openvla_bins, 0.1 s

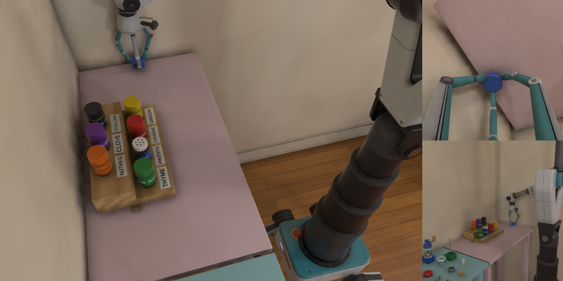R -258 -282 1202, -2 55 83, -70 58 -40, 38, tips 0 -24 197, 21 13 198, -22 15 199. Base. Camera 796, 0 -62 -79

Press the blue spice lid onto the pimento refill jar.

130 128 111 128 126 126 69 128 128 128 128 128 128 128 128 128 128 128 128
